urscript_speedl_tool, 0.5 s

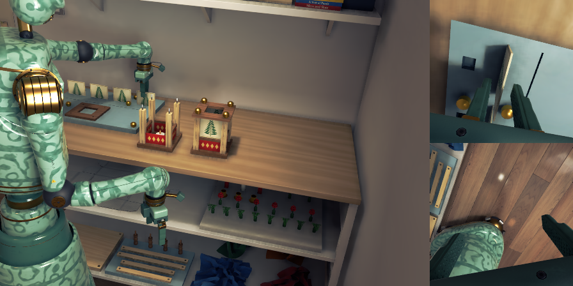R -145 945 1128, 0 100 0, 46 0 -89, 110. L -293 761 1914, 0 100 1, -25 1 -97, 29. Base. Camera 1625, 3 47 88, 100 -6 0

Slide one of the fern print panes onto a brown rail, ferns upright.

speedl(in_tool([0.000, 0.000, 0.000, 0.00, 0.00, 0.00]), a=5) # right
rq_move(0) # right
speedl(in_tool([0.000, 0.000, -0.020, 0.00, 0.00, 0.00]), a=5) # left
rq_move(255) # left
set_base([0.000, 0.000, 0.000])
